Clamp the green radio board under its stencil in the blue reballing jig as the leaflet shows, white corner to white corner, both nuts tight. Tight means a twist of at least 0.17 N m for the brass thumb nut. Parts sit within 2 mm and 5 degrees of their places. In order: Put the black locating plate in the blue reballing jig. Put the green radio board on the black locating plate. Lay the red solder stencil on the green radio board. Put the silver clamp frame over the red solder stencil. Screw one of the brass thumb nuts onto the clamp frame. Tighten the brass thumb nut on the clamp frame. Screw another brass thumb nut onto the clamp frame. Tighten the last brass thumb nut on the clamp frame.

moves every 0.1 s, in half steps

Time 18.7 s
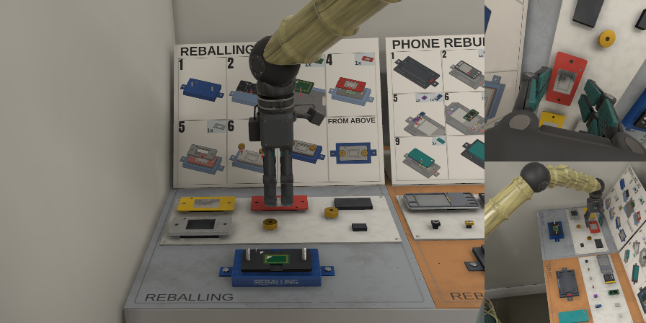C522 R511612497500600500495500400063e575493414

R500524504
R500522502
R500514500
R500506498
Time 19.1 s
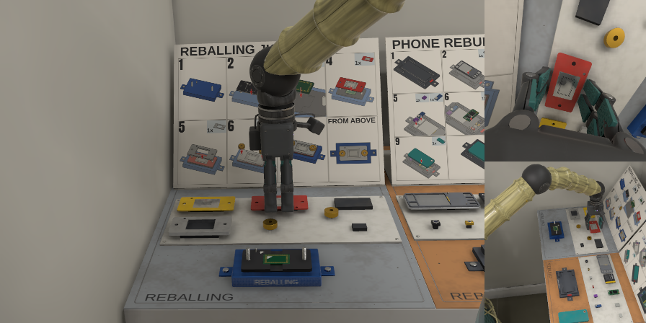C522 R511616497500600500495500400063e574495416

R500502498
R500500498500500500488
hold
hold
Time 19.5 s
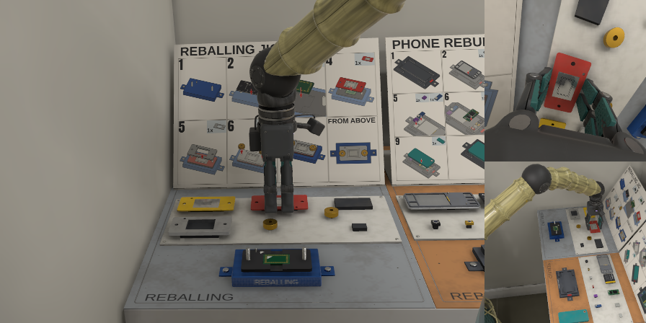C522 R511616497500600500495500400056e574495416

R500500500
hold
R500500500500500500494
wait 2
R500490500
R500478498
R500462494500492500500
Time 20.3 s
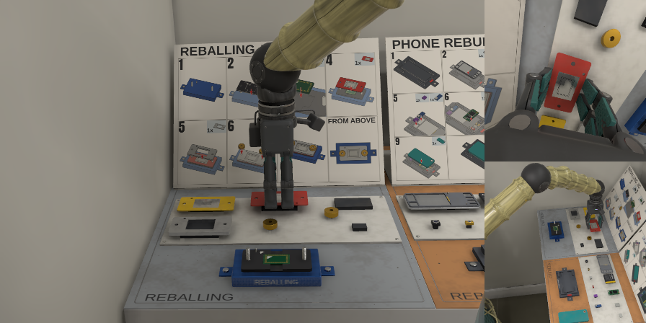C522 R511614497500600500495500400055e574494415

R499454488500478500500e522474493
R498464472500450500500e536474496
R497482454500424500500e542478499
R496492440498404500500e546482501
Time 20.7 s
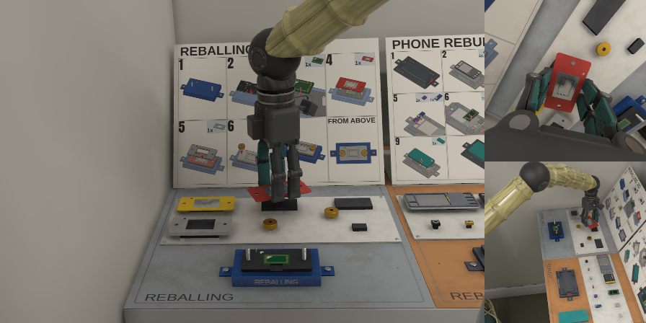C522 R511607489500600501540501408055e581488414

R495496434498392500500e553486506
R495500432498388500500e555494510
R495500434498388500500e553500512
R493500434498388498500e551506515
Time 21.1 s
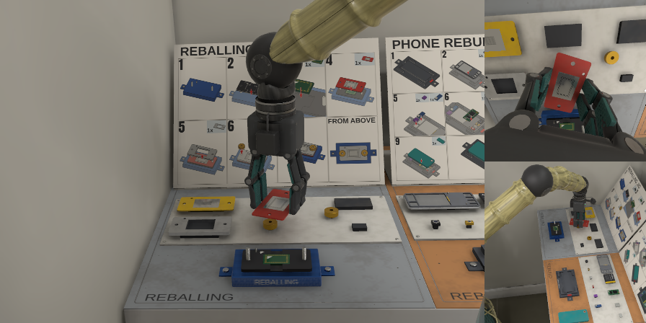C522 R509607474500600501596500471055e592486415

R493500432498388498500e547508515
R495502434498390500500e545512515
R495502434498390500500e545516515
R495502432498388500500e541518515
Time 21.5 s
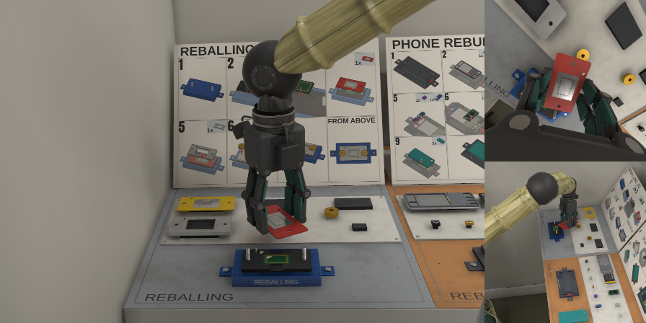C522 R508607459500600500584500554055e602488418

R495500434498388500500e537520515
R496500436498392500500e533522516
R496502440498400498500e527524516
R497500454500424498500e519520513
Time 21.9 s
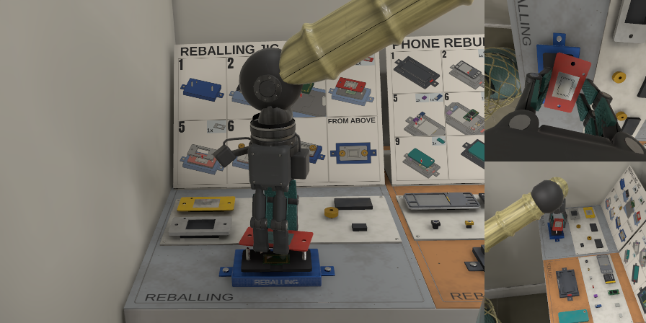C522 R507607446500600500521500598055e610493421

R496500470500452500500
R497500486498476500500
hold
R500500500
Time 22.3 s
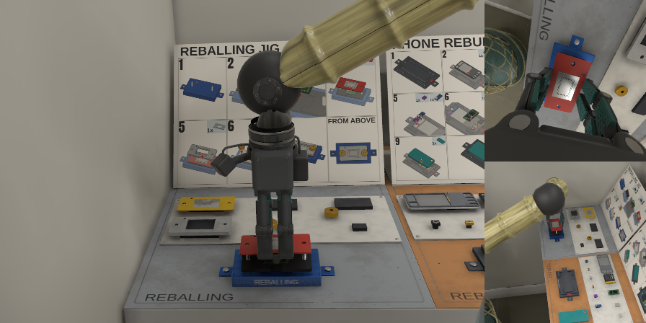C522 R507607443500600500506500600055e611494422

hold
hold
R500502500
R500506500
R500510500
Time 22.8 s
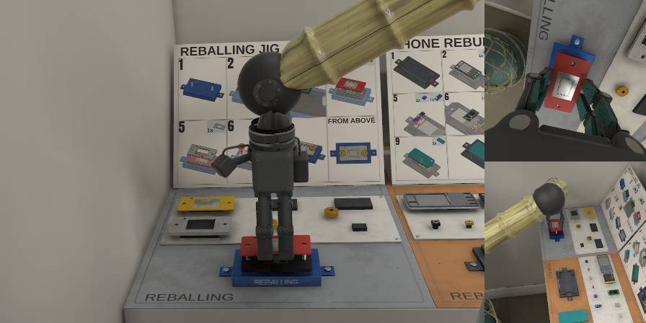C522 R507608443500600500506500600055e611495422

R500512500
R500512498
R500510498
R500510500
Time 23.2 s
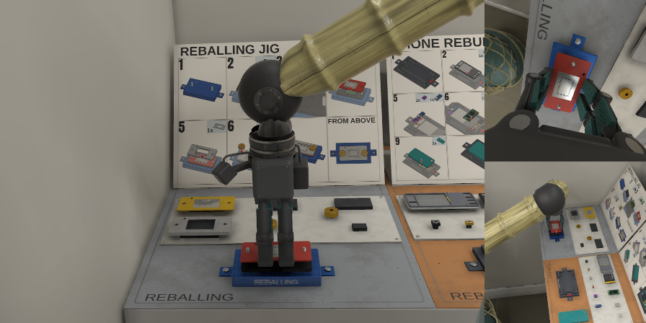C522 R507610443500600500506500600055e610495423

R500510500
R500510500
R500510500
R498508498
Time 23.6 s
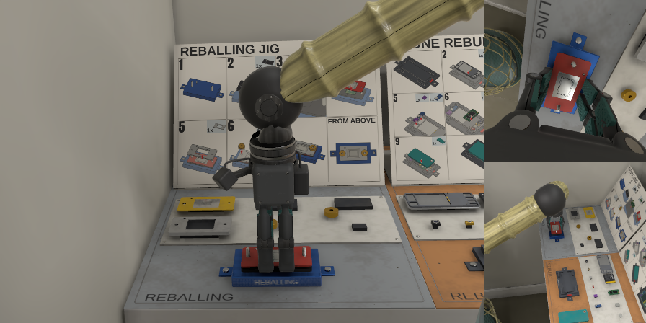C522 R507613443500600500506500600055e610496423

hold
hold
R500502500500500500510
hold
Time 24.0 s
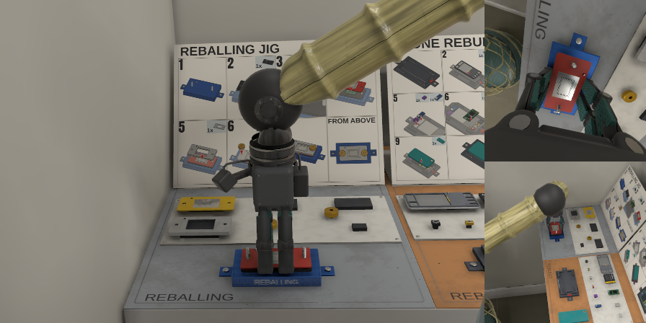C522 R507613443500600500506500600056e609496423

hold
hold
hold
hold
R500492500
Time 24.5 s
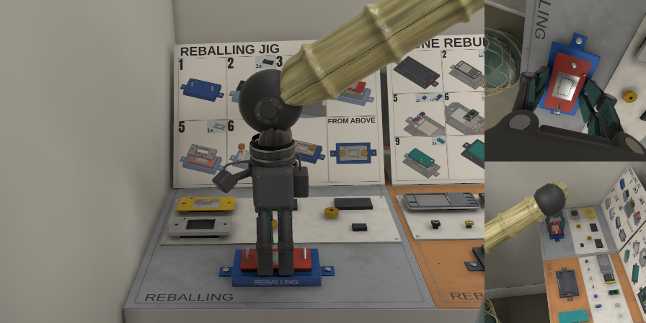C522 R507613443500600500506500600066e609497423

R500486500
R494476504e504498500
R485472515500500500503
R470480532
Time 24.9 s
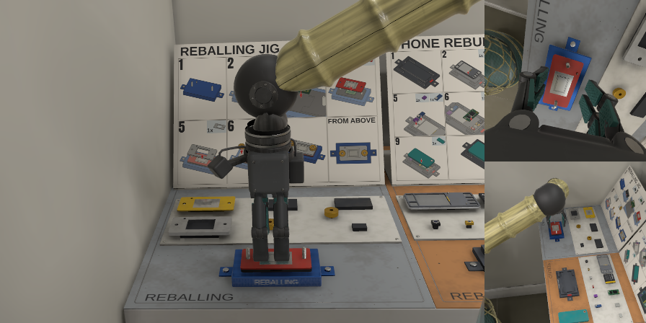C522 R505608446500600500506500600069e610496423

R455492545
R440500558e449534512
R435504569e441544514
R433506571e435546512
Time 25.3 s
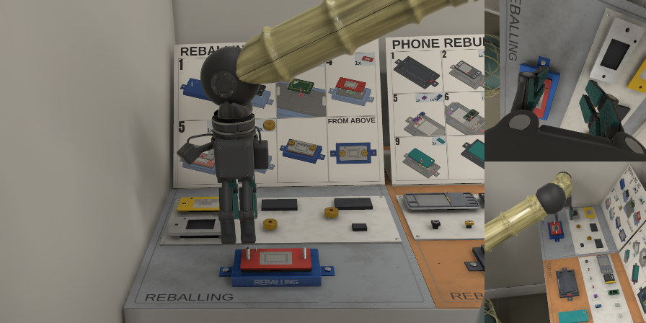C522 R492608460500600499506501600069e599503425

R431506571502498502500e432544509
R436506567e434544507
R444504558e438540502
R457502543e452530499
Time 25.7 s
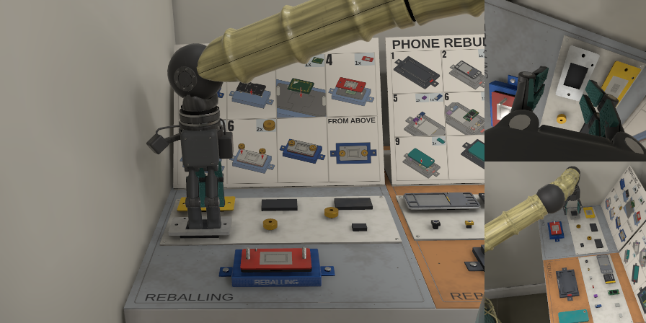C522 R479609473500600499505501600069e584513427

R472502528e468522500
R487500513
R496500504
hold
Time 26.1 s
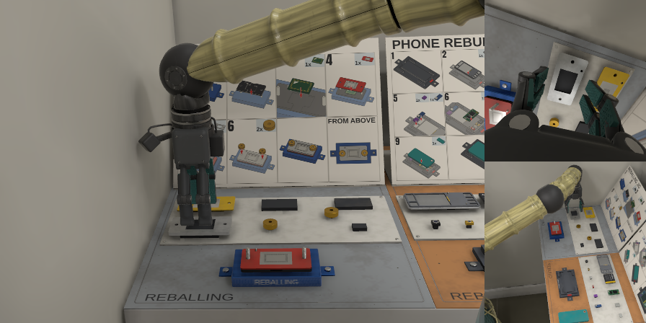C522 R476610476500600500505500600069e580516427

hold
R500504500
R502510502500500500494
R500520502
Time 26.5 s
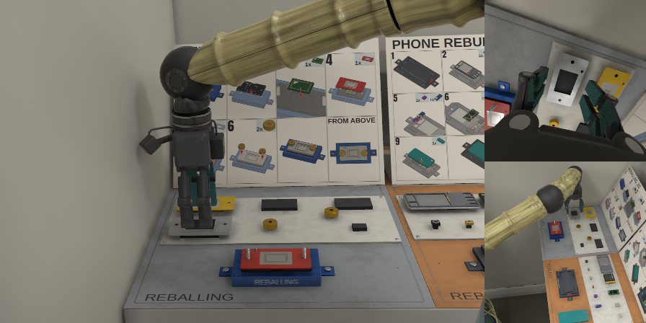C522 R476611476500600500505500600064e580516427

R500526500500502500500
R500522500
R500514500
R500508498
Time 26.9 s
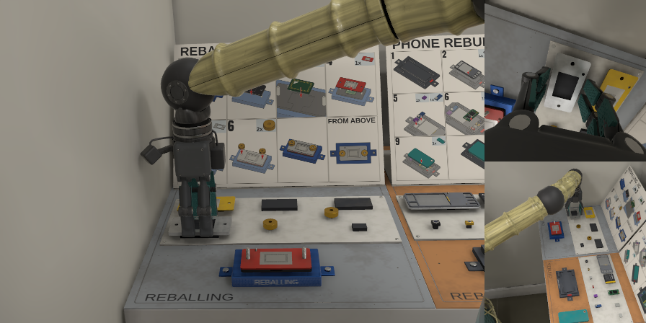C522 R476615477500600500506500600063e579518427

hold
hold
R500498500500500500488
hold
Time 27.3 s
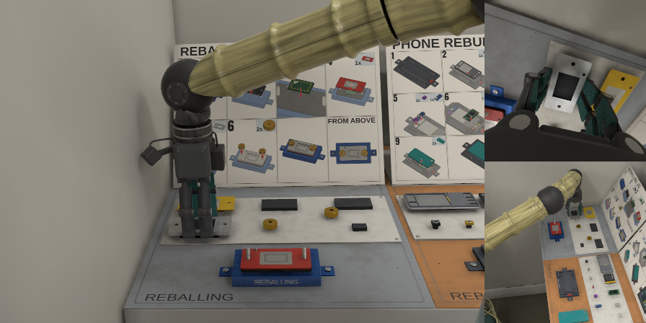C522 R476616476500600500506500600058e579518427

R500500500
hold
hold
R500500500500500500494
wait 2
R500492500
R502482500
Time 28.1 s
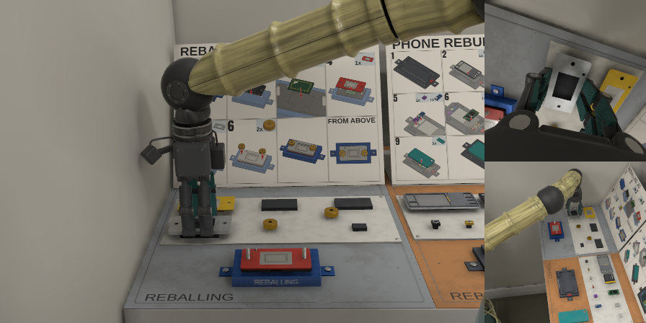C522 R476615476500600500506500600056e579518427

R504466496
R509458489e518476497
R524464474e536468498
R541476457e550460497
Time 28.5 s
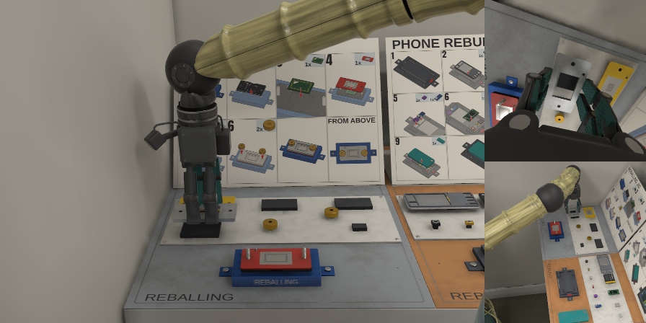C522 R480607472500600501506499600056e583512427

R556486440e564454496
R565494429e572454495
R571498425e572454491
R571500427e567460489
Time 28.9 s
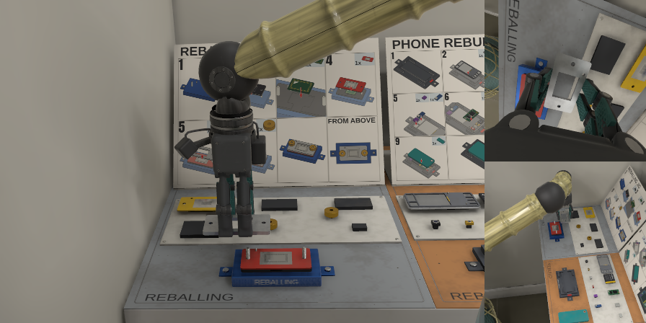C522 R494606457499600501506499600056e598502425

R567500429e559464488
R560500436e553470488
R545500453e539480491
R528500470e524488494
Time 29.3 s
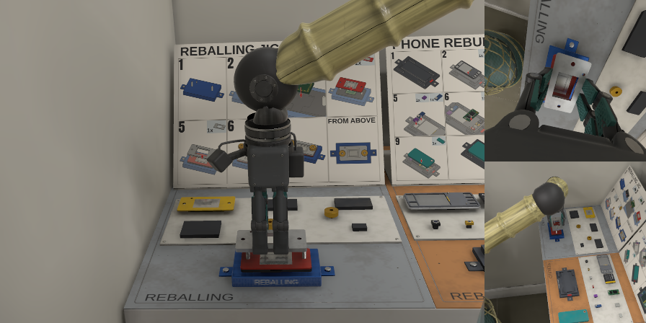C522 R505606445499600501506499600056e610495422

R513500485
hold
hold
hold
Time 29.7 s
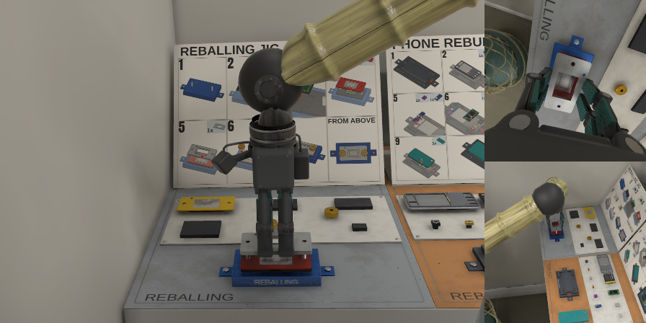C522 R507606443500600500506500600056e612494422

hold
R500504500
R500508500
R500510500
R500510500
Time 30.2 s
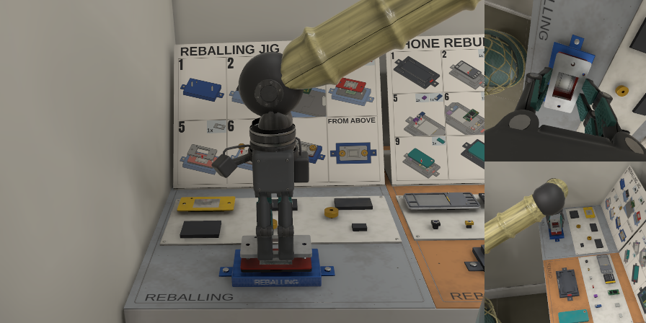C522 R507608443500600500506500600056e611494422

R500510500
R500510500
R498510500
R498510498
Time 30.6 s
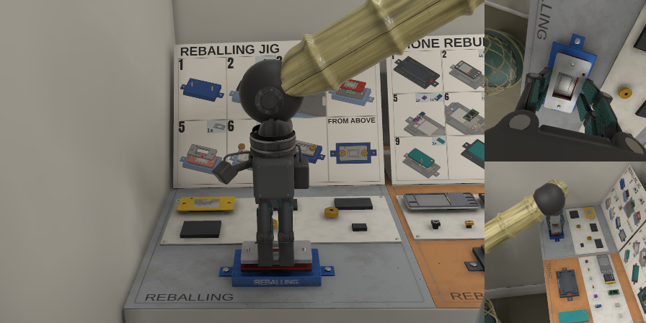C522 R507610443500600500506500600056e610495423

R500510498
R500508500
hold
hold
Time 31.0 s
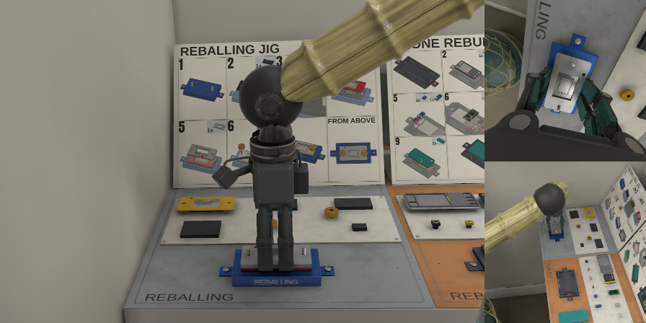C522 R507612443500600500506500600056e610496423

R500500500500500500510
hold
hold
hold
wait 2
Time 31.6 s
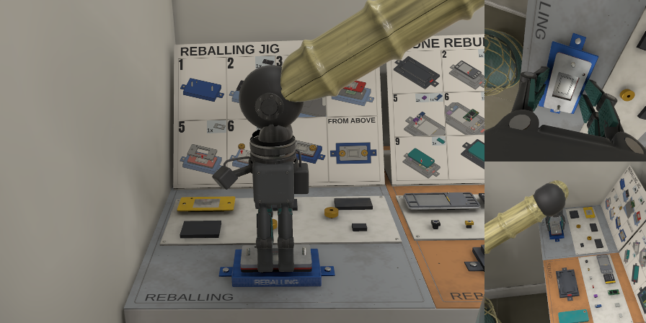C522 R507612443500600500506500600066e610496423

R500494498
R500486500
R505480510e512500501
R513480521500498500474
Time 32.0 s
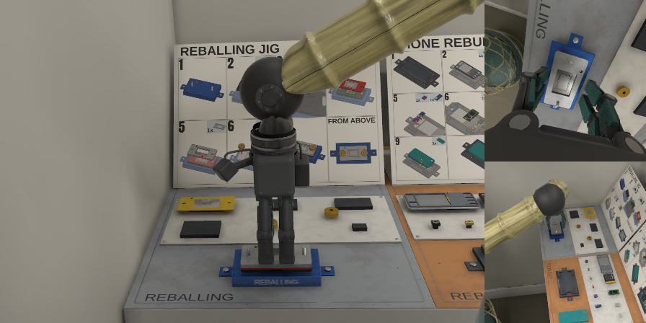C522 R507609445500600500506500600065e611495423

R527488542500494500500
R538496562500492500500
R545504575500492500500e541528513
R552510583500490498500e541534515
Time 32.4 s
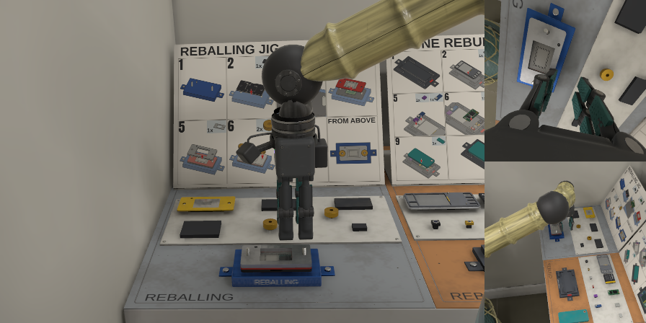C522 R517609459500600500500500600040e619499424

R550508579500490500500
R543506569500492500500
R532504552502494500500
R520504535502496500500
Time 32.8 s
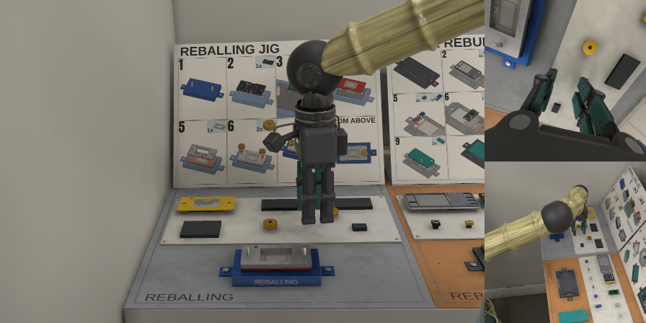C522 R525610473500600500494500600040e625504427

R509502515
hold
hold
hold
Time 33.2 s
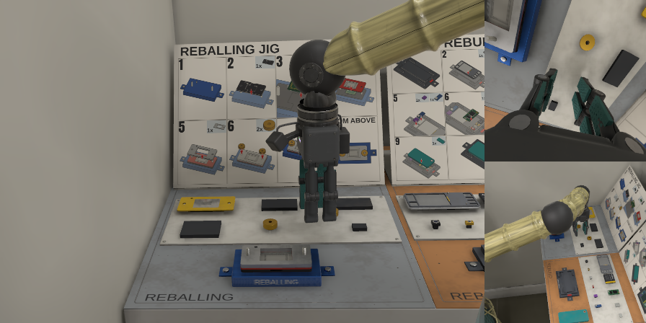C522 R526610474500600500494500600040e626505427

R502500504500486500500
R507500510500468500500e512516505
R511500517500444500500e519528509
R514500523500424500500e523534510
